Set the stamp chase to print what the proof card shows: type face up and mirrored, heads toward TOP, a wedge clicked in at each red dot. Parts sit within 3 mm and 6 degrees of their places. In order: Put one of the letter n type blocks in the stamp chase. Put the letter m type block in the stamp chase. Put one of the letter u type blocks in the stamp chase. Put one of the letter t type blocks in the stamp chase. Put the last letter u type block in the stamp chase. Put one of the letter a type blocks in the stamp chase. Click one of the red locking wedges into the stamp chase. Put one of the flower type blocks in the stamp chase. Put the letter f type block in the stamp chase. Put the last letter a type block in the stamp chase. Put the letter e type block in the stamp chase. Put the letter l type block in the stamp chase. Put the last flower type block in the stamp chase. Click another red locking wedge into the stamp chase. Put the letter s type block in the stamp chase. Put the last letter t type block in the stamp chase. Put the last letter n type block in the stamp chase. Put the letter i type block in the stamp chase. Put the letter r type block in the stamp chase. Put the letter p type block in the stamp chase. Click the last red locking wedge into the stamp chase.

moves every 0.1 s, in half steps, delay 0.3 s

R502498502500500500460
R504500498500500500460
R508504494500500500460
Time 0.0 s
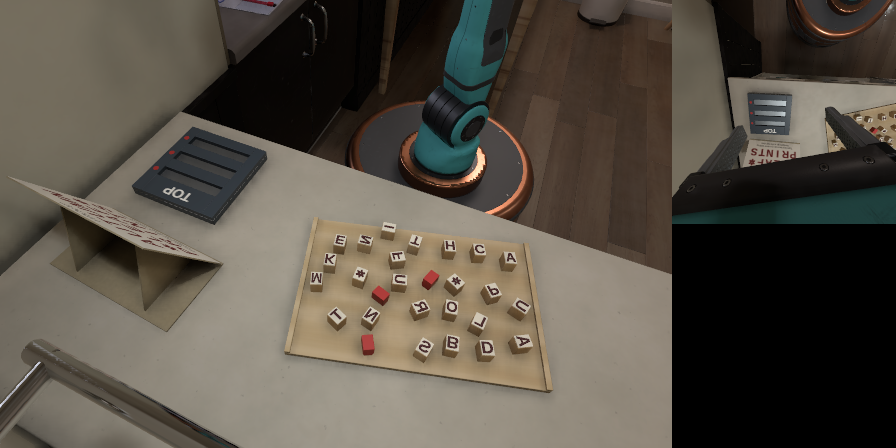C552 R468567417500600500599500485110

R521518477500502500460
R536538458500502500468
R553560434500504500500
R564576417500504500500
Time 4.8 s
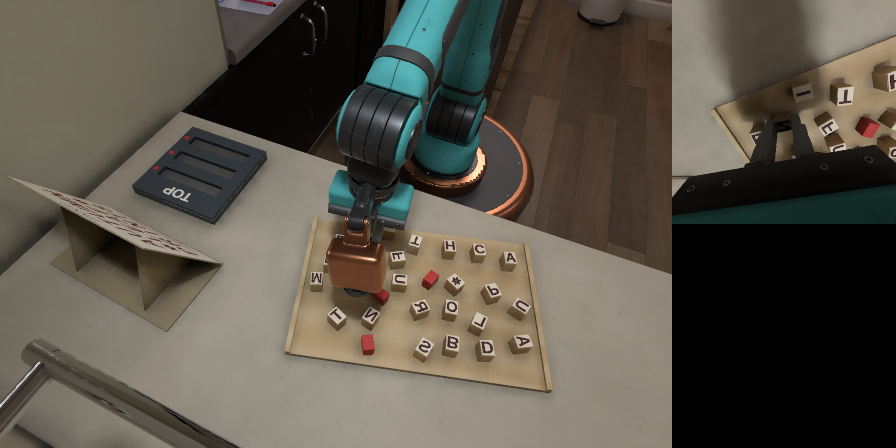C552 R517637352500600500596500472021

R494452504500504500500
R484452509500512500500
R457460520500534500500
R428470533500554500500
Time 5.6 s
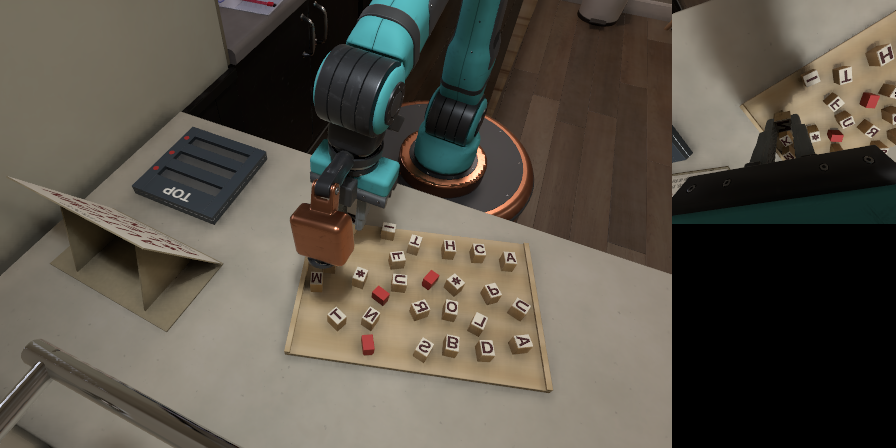C552 R506626356501600500585499447021

R365498562502600502500
R365498562502600502500
R365498560502600502500
R367500560502600502500
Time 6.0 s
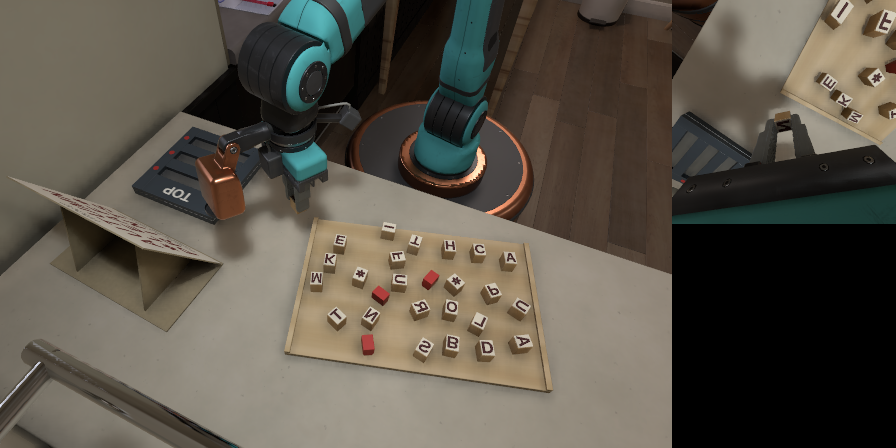C552 R484626366501600500542499409021

R375504554502592502500
R392508549502580502500
R422510536502558502500
R455510524500536502500
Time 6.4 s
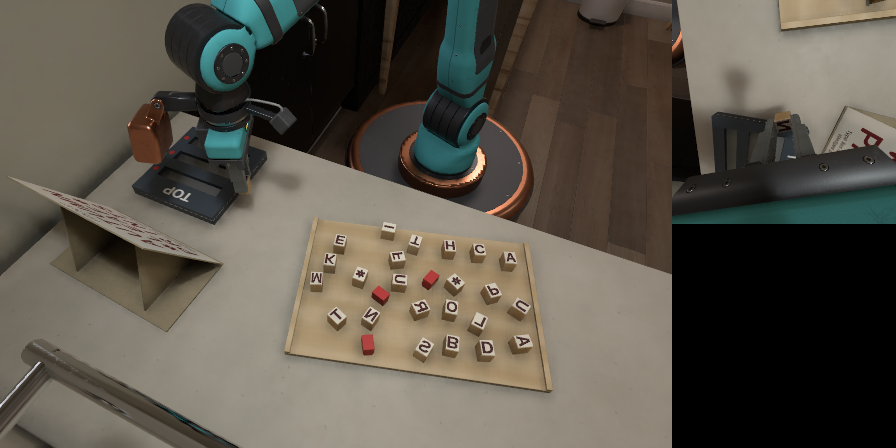C552 R462626376501600500485500401021

R479506511
R494500506500506502500
hold
hold
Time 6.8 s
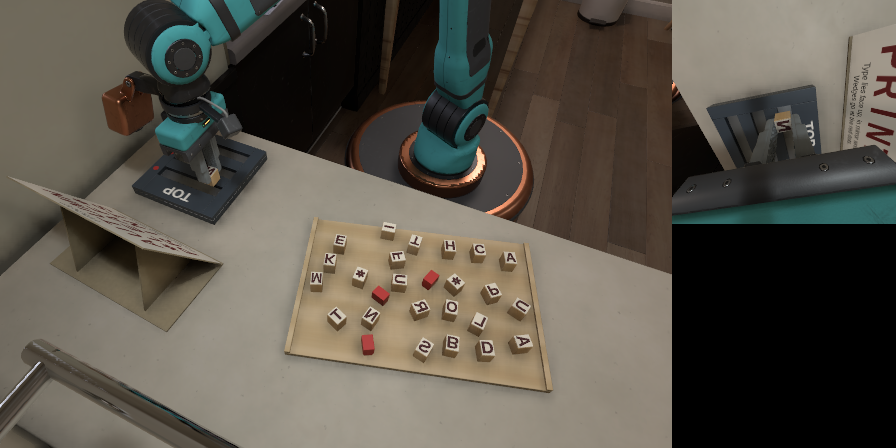C552 R451628381500600500459500409021

R502498500
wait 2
R500504500
R500510500
R500518500
R502524502
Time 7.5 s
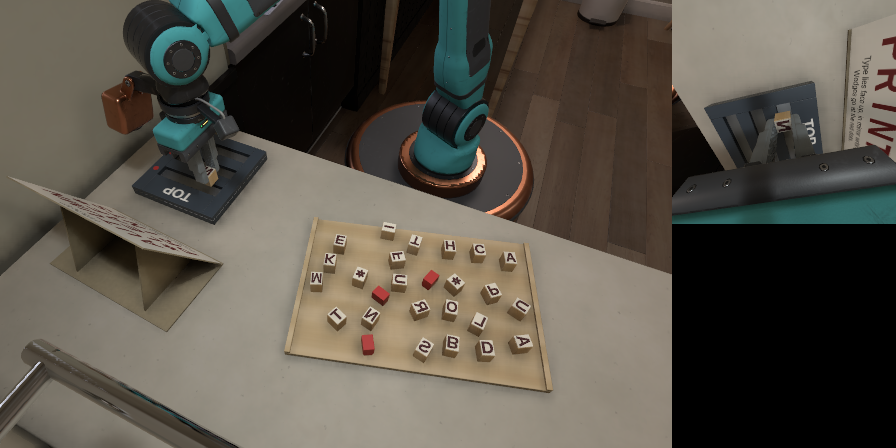C552 R451628381500600500459500409021

R502524502
R502522502
R502518500
R504514500
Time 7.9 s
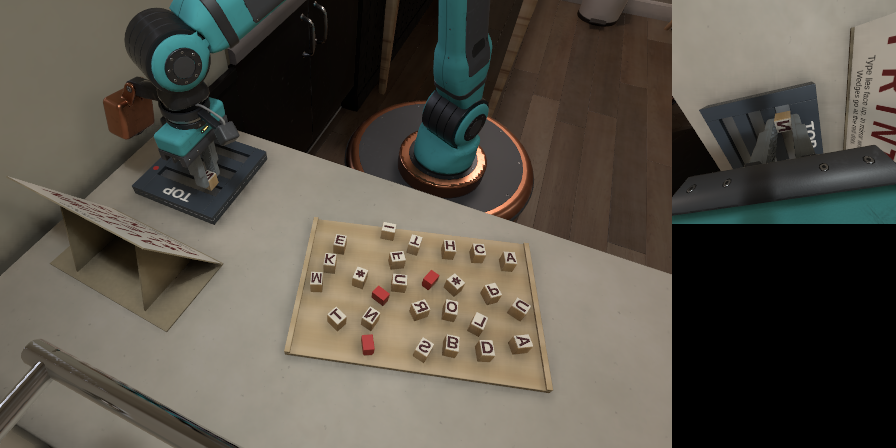C552 R451632381500600500459500409021

R506508500
R506502500
R506500500
hold
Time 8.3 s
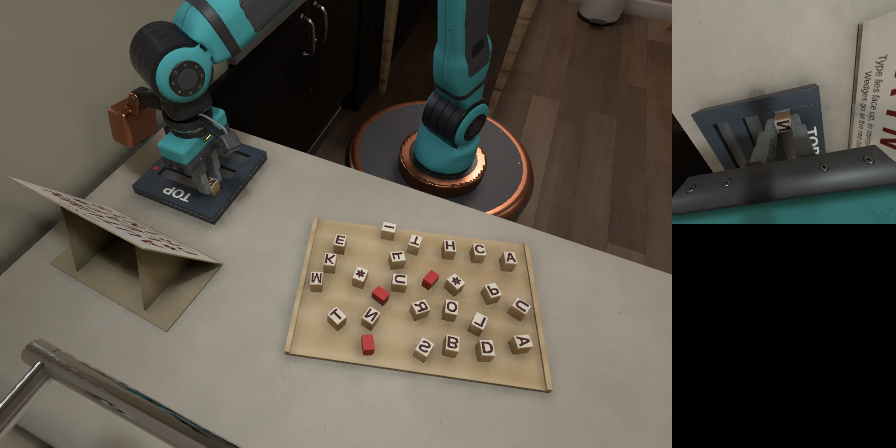C552 R451635380500600500459500409021

hold
hold
R502496502
hold
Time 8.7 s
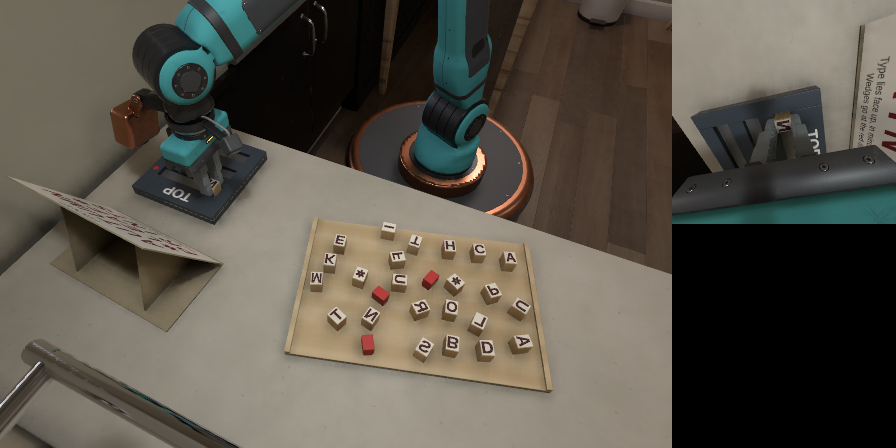C552 R451635380500600500459500409021

hold
hold
R502498500500500500514
R502498500500500500509
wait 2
R502494502
R502486502
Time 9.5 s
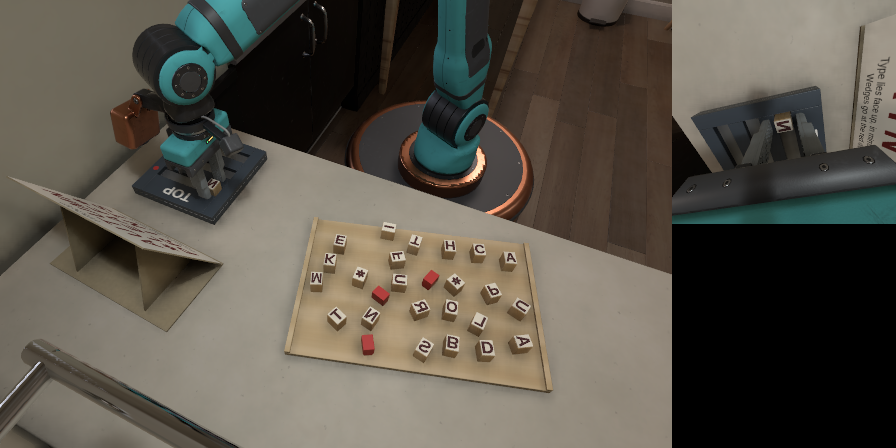C552 R451636380500600500459500409030

R502476500
R506464498
R515458489500498500500
R536458468500492500500
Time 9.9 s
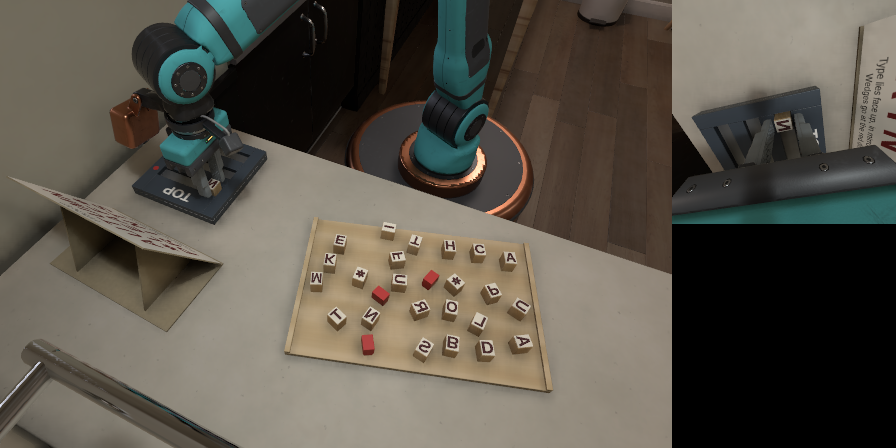C552 R451634380500600500459500409030

R561466443500486500500
R588476416500478500500
R607486397500474500500
R617494387498472500500
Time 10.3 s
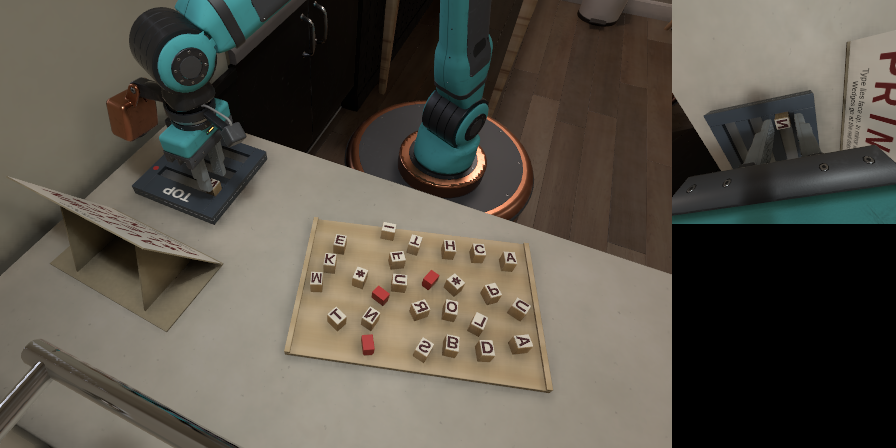C552 R456628376500600500462500408030

R622498384498470500500
R622498382498470500500
R620500386500472500500
R609506395500474498500
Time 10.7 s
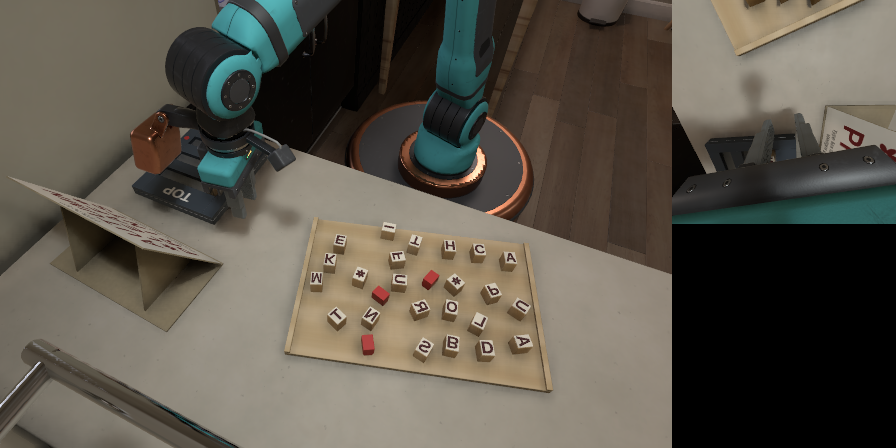C552 R474627357500600500477500403030

R590512414498478498500
R563514441498486498500
R538512468498492498500
R517506487
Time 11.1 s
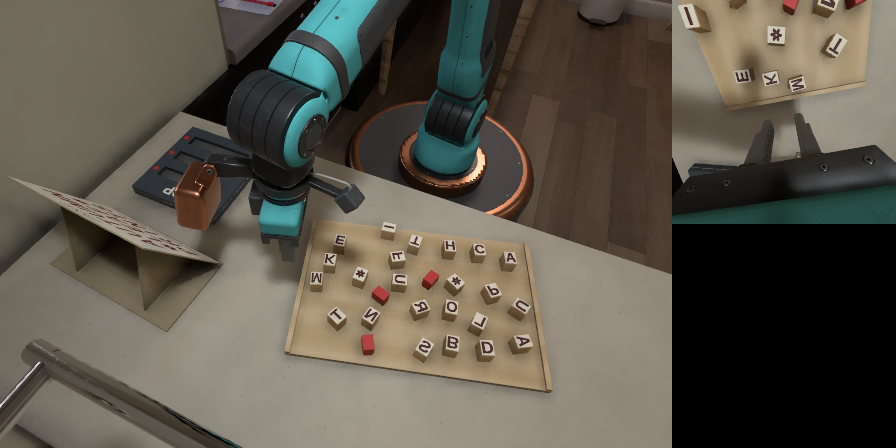C552 R494628337500600501494501400030

hold
hold
hold
R502508500
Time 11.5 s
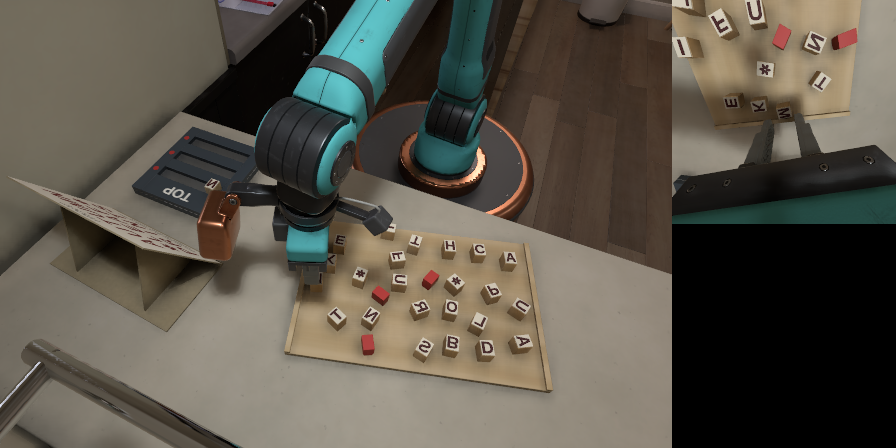C552 R497630335500600500496500400030

R504520498
R504530498
R502534500
R502530502
R502522502
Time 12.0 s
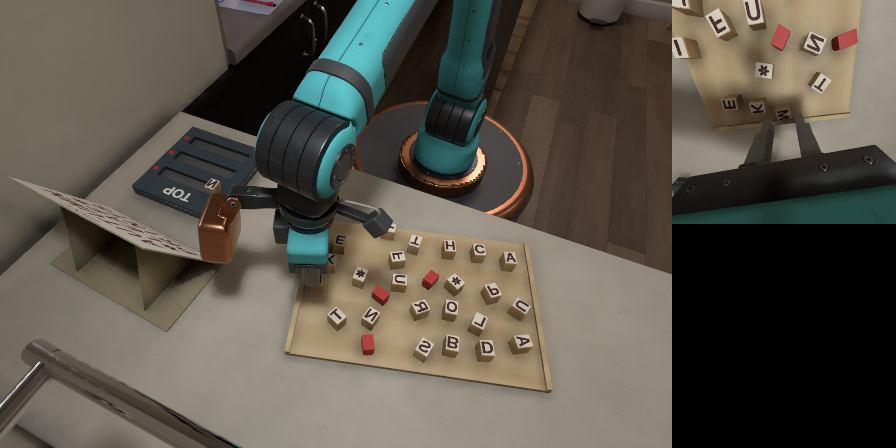C552 R497632334501600500496500400030

R502512502
R502504500
hold
R502498500500500502470
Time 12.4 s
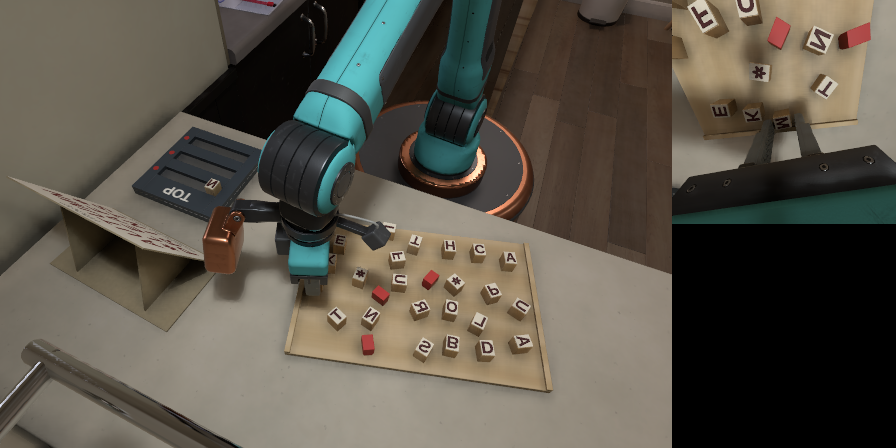C552 R497637334501600500496500400030

R502498502
hold
hold
R502496502
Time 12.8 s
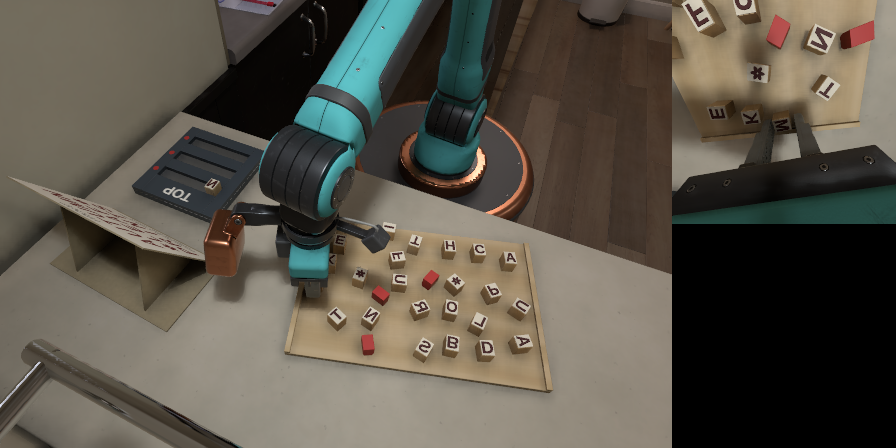C552 R497638334500600500496500400021

R502490502
R502480500
R502468500
R500458502
R496454508
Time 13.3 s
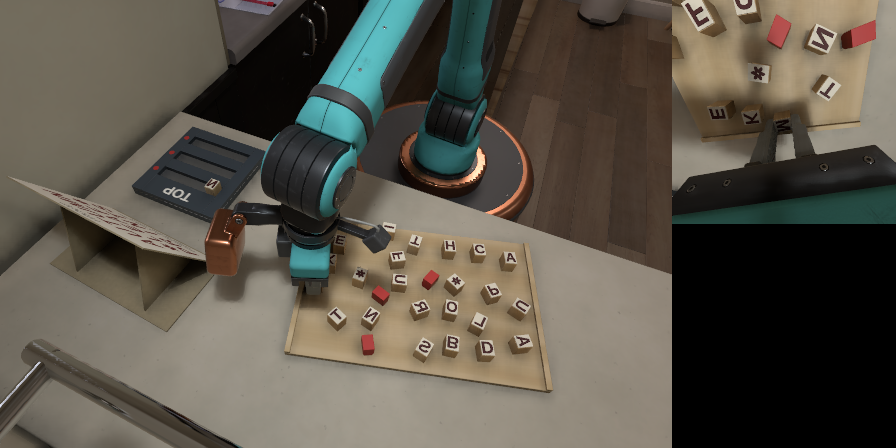C552 R497637334500600500496500400021

R487454515500502500500
R468460533500508500500
R445470553500512500500
R422482576500518500500
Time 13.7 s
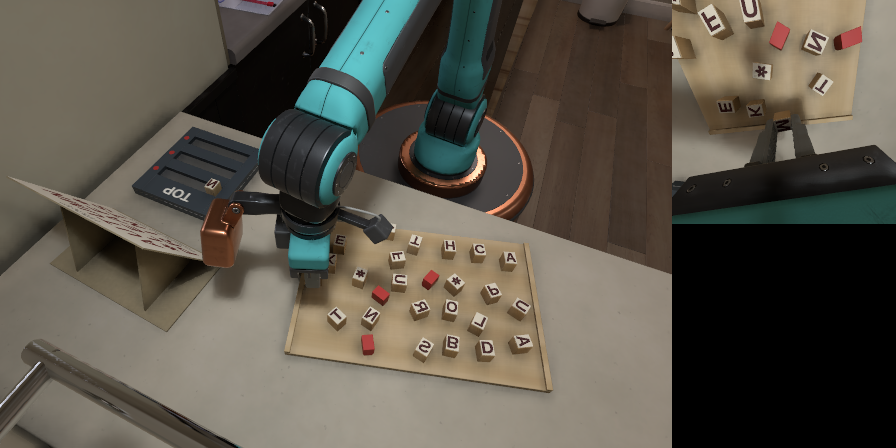C552 R497631335500600500496500400021

R408490592500520500500
R399494599500522500500
R395496601500522500500
R395498601502524502500
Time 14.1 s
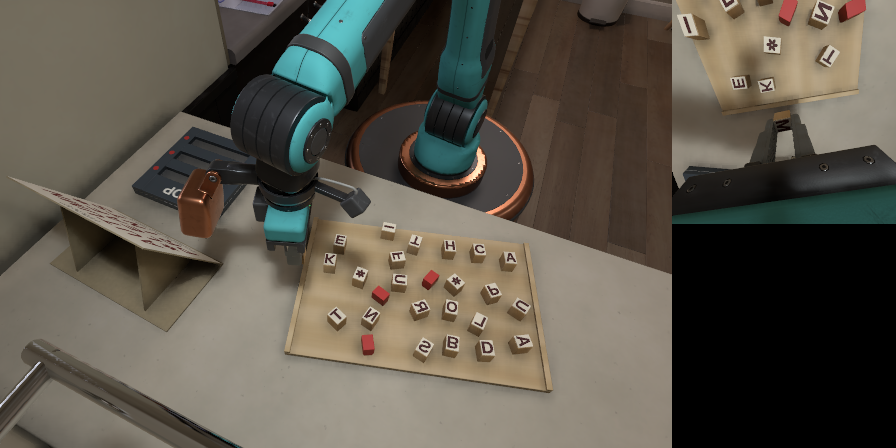C552 R487627344500600500488500401021

R395498601502524502500
R395498601502524502500
R397498601502522502500
R405504594502520502500
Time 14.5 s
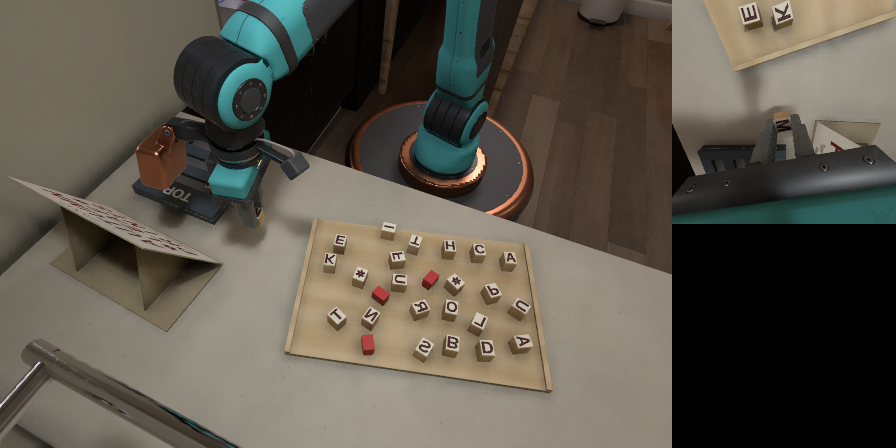C552 R469626360501600499475500403021

R418508582502518502500
R441512559500514500500
R462510536
R483506517
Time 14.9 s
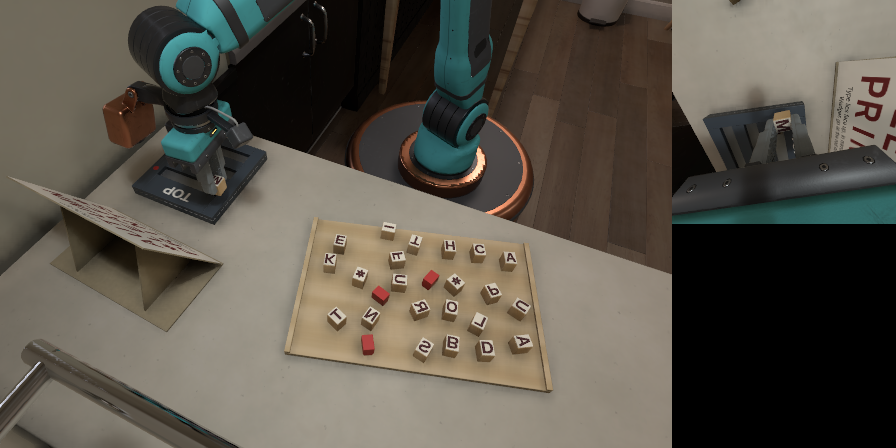C552 R452627377500600500463500407021

hold
hold
R502496502500500502500
hold
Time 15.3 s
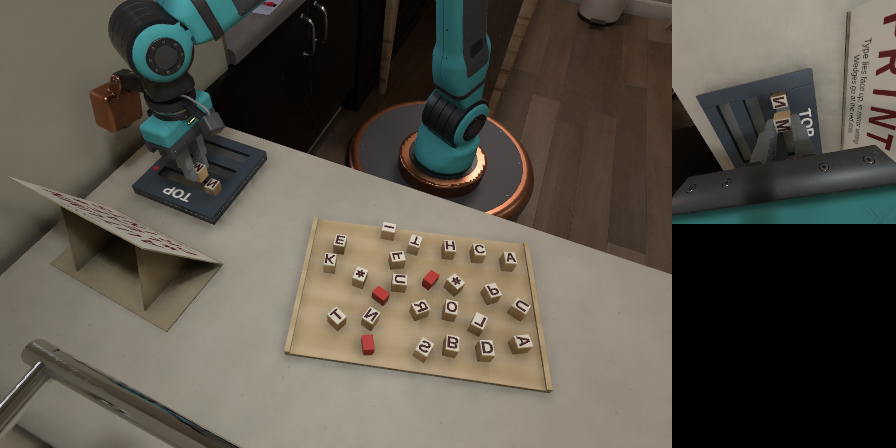C552 R445629383501600500459500409021

hold
R502504500
R502512500
R502520500
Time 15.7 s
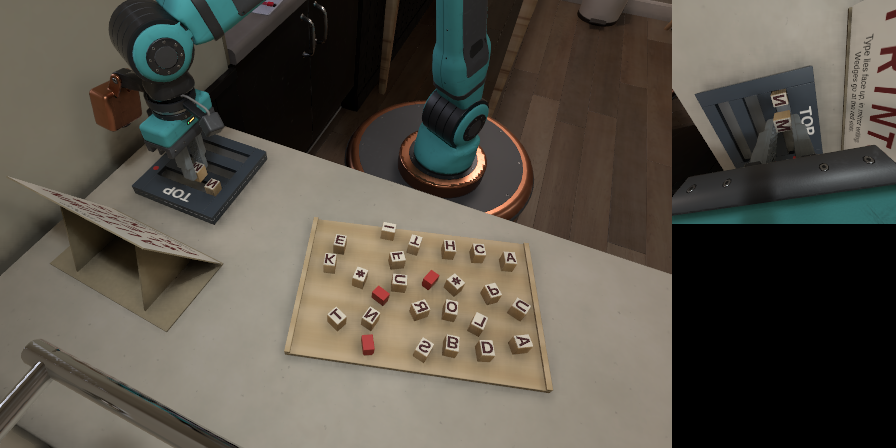C552 R445629383500600500459500409021

R504524502
R504524502
R502522502
R502518500
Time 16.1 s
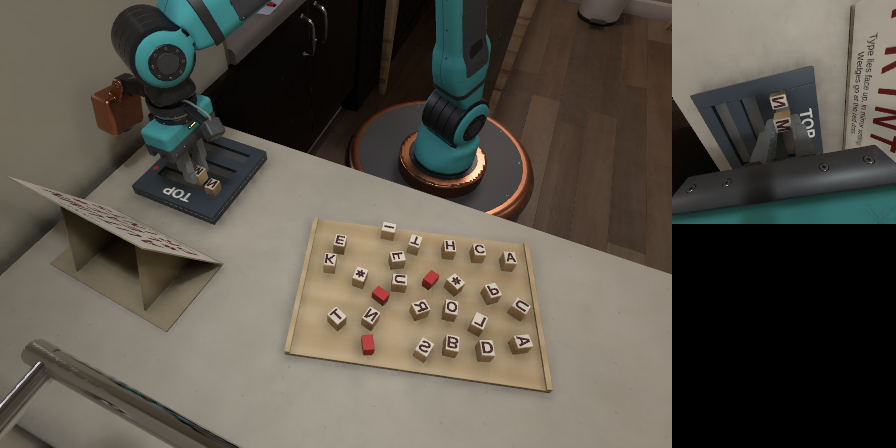C552 R445632383500600500459500409021

R504514500
R508508498
R510502498
hold
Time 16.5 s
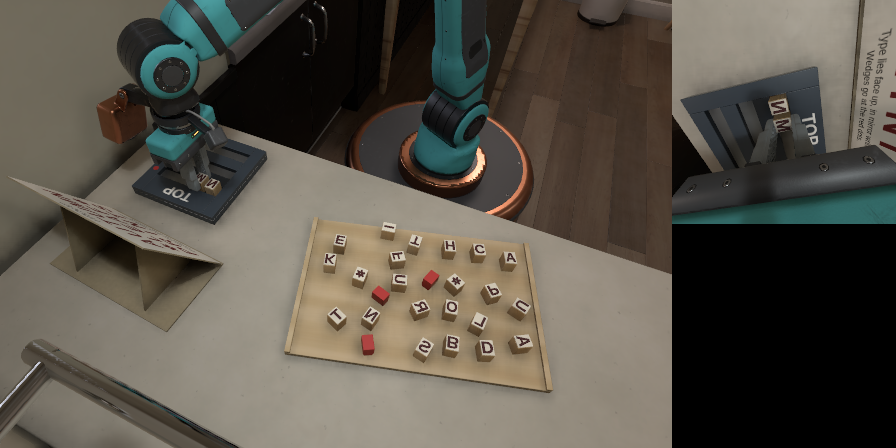C552 R446636383500600500459500409021

hold
hold
R502498502500500500514
R502498502500500500509
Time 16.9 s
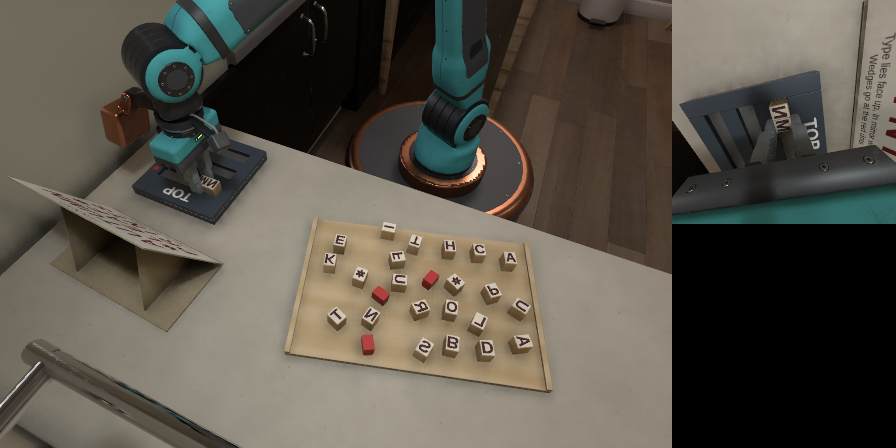C552 R447636383500600500459500409021

hold
hold
hold
R502488500
R502478500
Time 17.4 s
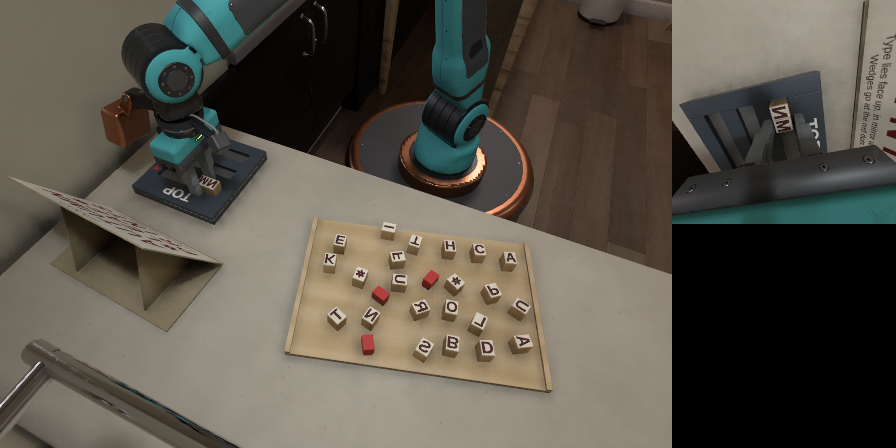C552 R447637383500600500459500409030

R504464500
R512456497500498500500
R535454486500490500500
R561458473500482500500
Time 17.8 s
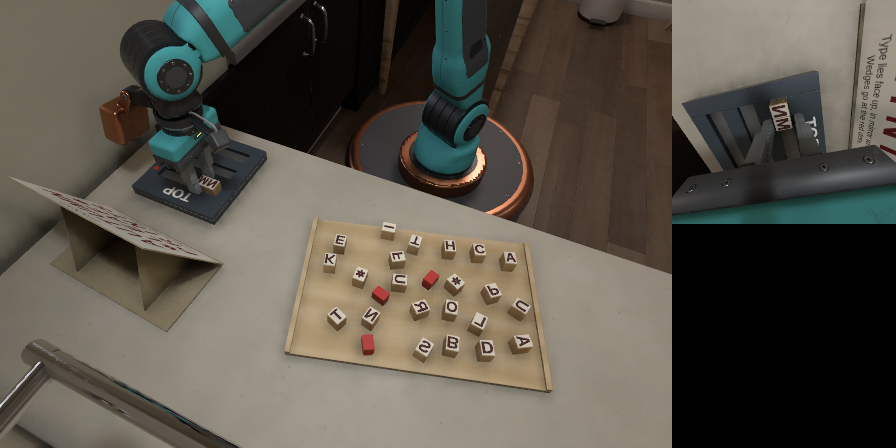C552 R447634382500600500459500409030

R594472458500472500500
R619484448500466500500
R635492438500460500500
R641496437500458500500
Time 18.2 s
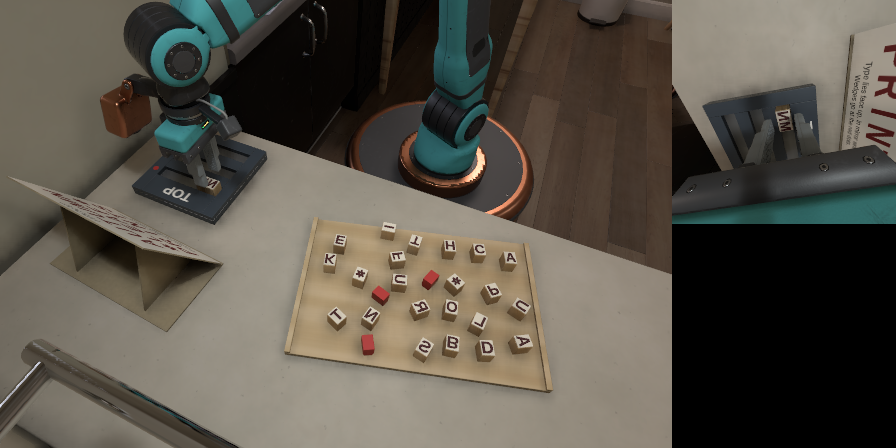C552 R455628378500600500467500406030

R643498435498458500500
R643498435498458498500
R643498435498458498500
R643498435500458498500
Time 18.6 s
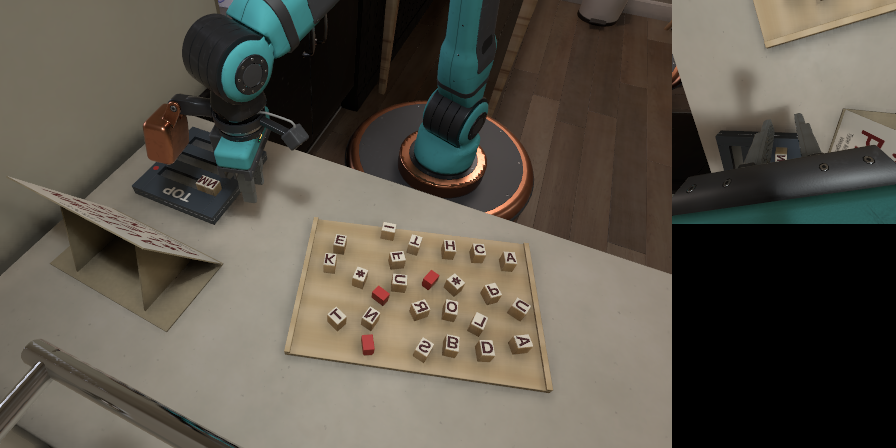C552 R478627368499600500490500401030

R643498435500458498500
R643498435500458498500
R643498437498458498500
R643498435498458500500
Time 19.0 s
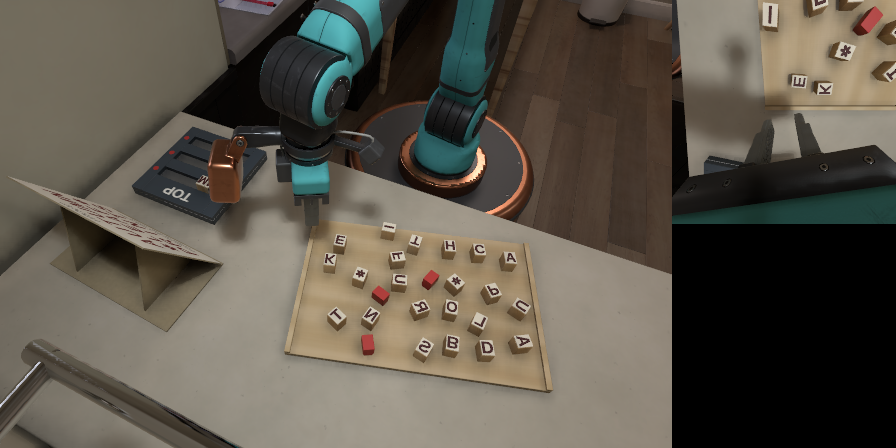C552 R501627356500600501515501401030

R645498435498458500500
R645498435500458498500
R643498435500458498500
R643498435500458498500
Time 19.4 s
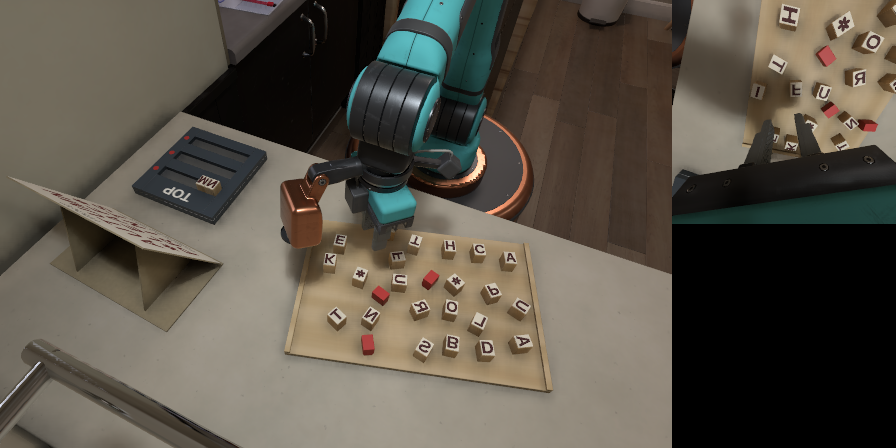C552 R525627345499600500539501408030

R643498435498458498500
R641500435498458498500
R631504440498462498500
R613510447500466498500
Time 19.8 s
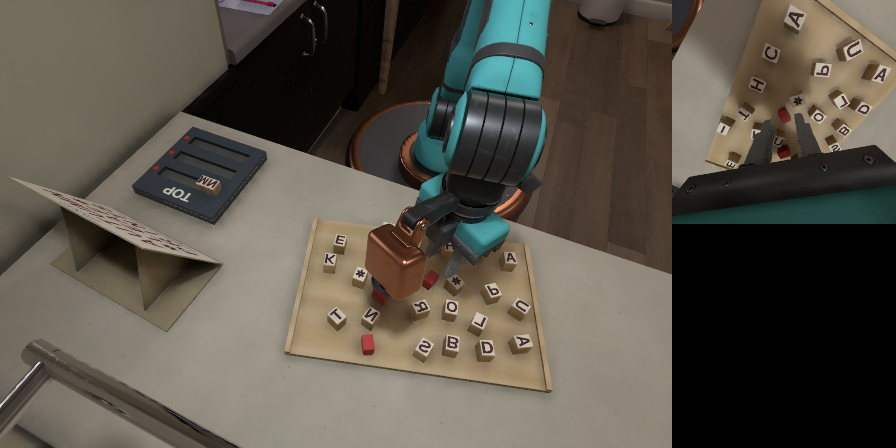C552 R552627332499600500563501422030

R582514464500476498500
R551514478500486498500
hold
R508504496
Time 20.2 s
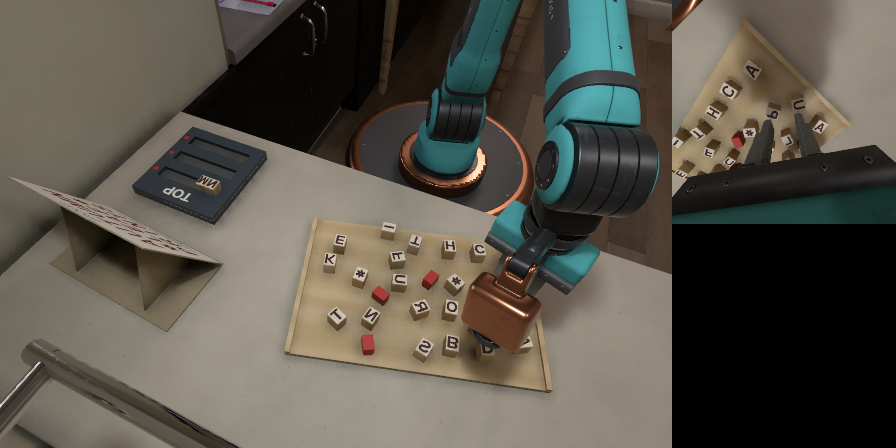C552 R569628324499600501575501434030

hold
hold
hold
R500506502
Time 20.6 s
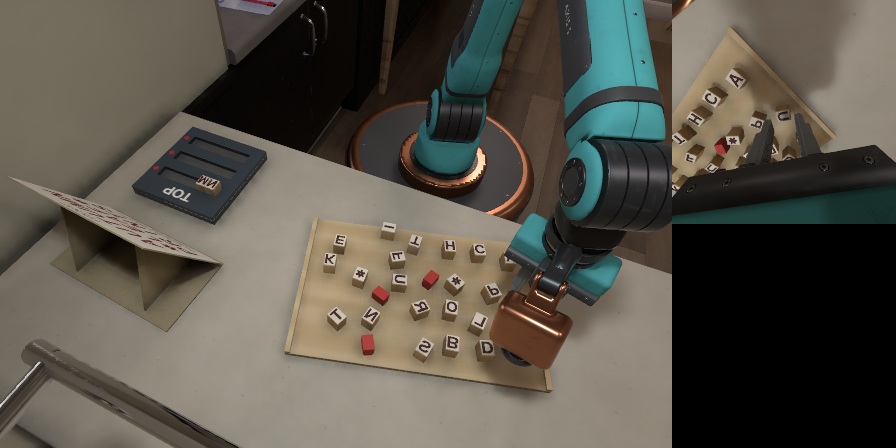C552 R572630323500600500577500436030

R500518502
R500528502
R500534502
R500530502
R500522502
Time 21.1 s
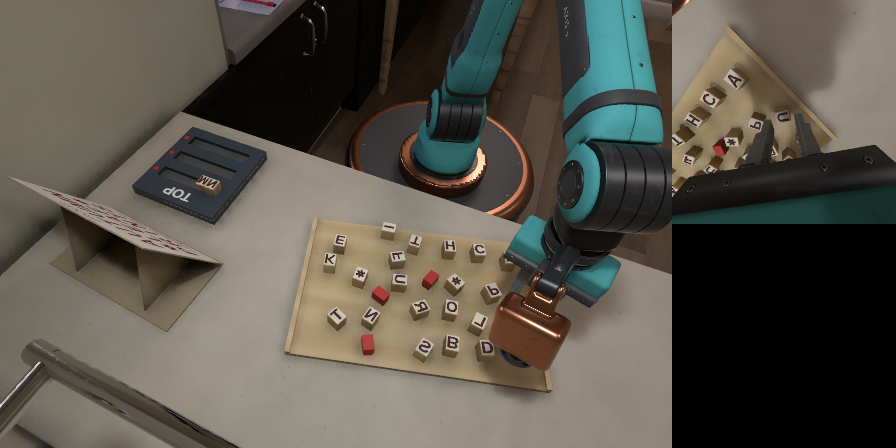C552 R572632323500600500577500436030

R500512500
R500506502500500500470
hold
hold
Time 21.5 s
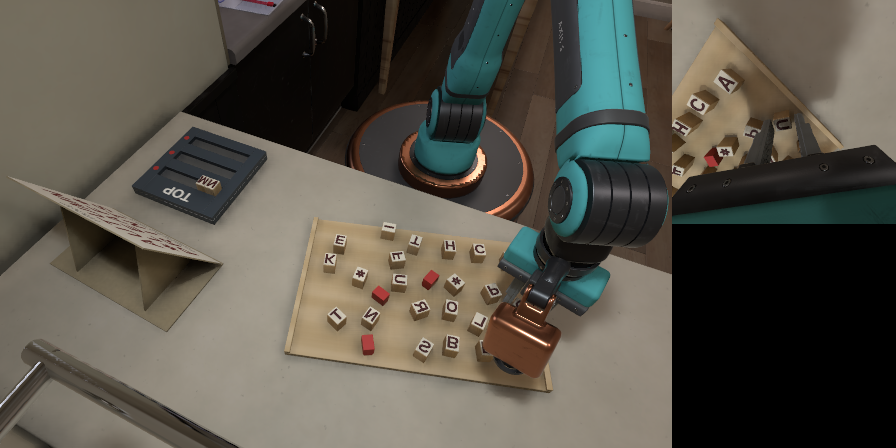C552 R572637323500600500577500436030

hold
hold
hold
R500496502
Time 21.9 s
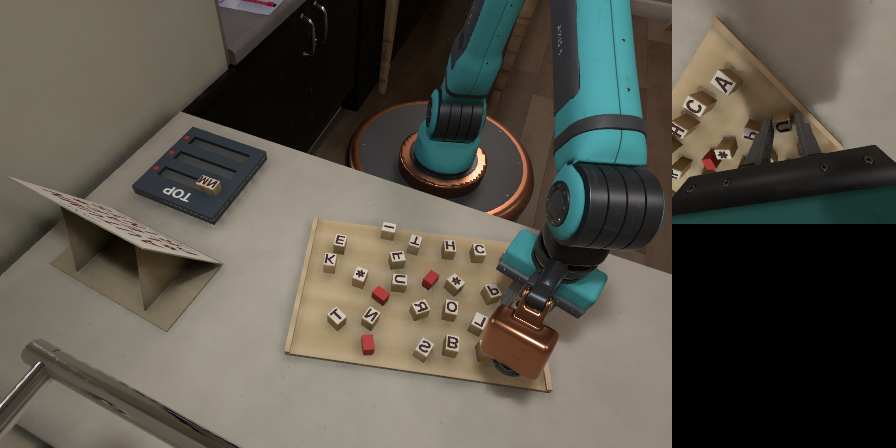C552 R572638323500600501577500436021

R500490502
R500482502
R500468502
R498458502
R494452504498502500500
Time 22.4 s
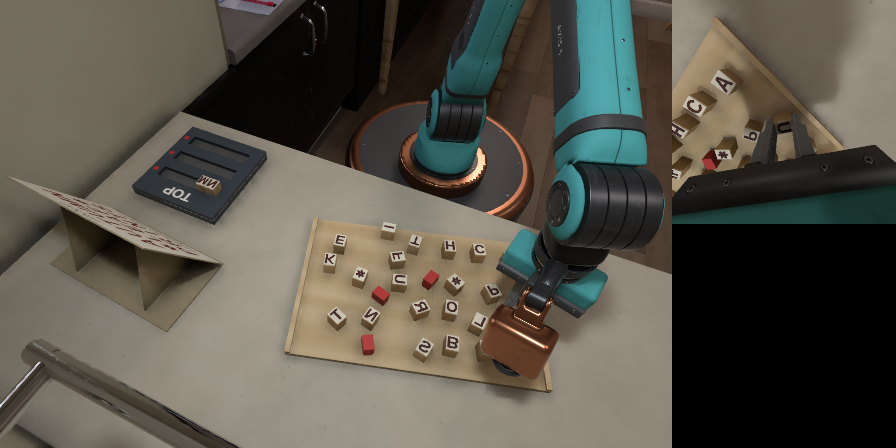C552 R572637323500600501577500436021

R482454509500504500500
R455460524500512500500
R422470536500522500500
R391482553500532500500
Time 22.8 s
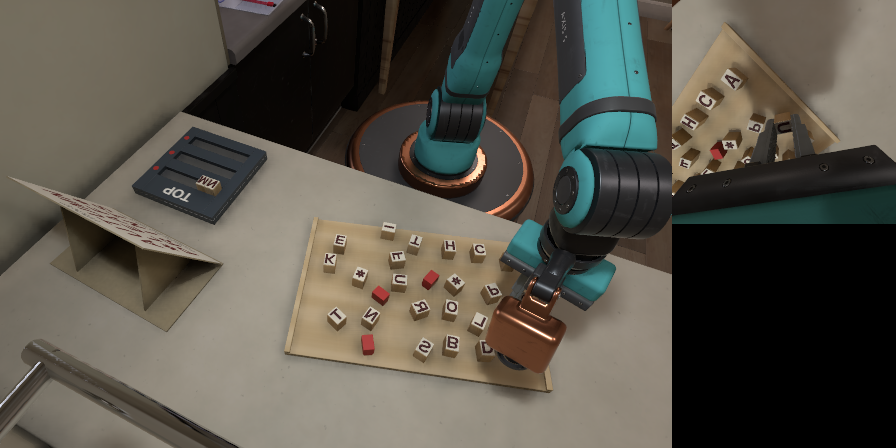C552 R571631323500600500576500435021

R373490562500536500500
R363496568500540502500
R359498569500540502500
R357498569502540502500
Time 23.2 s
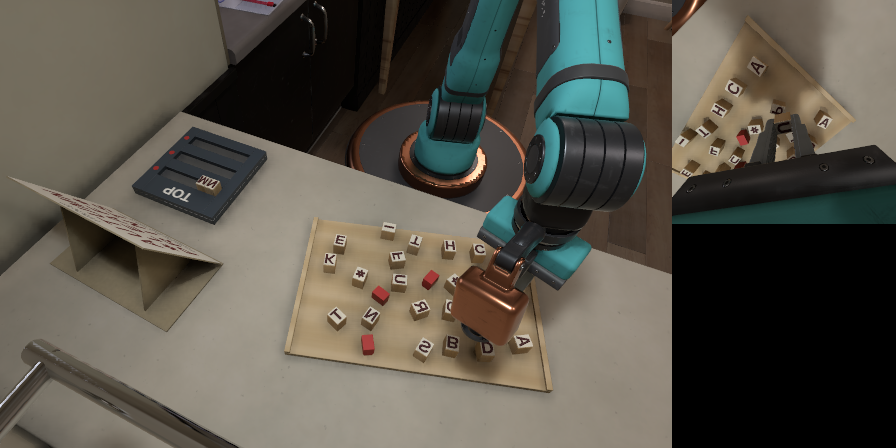C552 R558626329501600500567499426021

R357498569502540502500
R357498569502542502500
R357498569500542502500
R357498569500542502500
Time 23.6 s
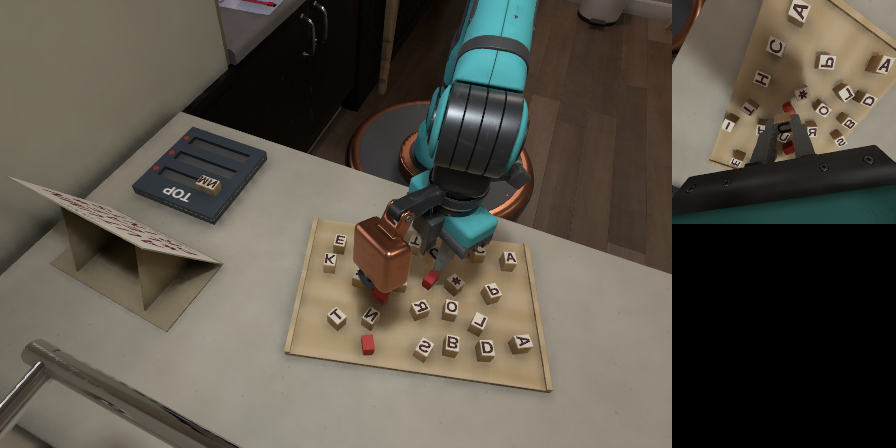C552 R534626341501600500548499412021

R357498569502540502500
R357498569502540502500
R357500569502540502500
R359498569502542502500
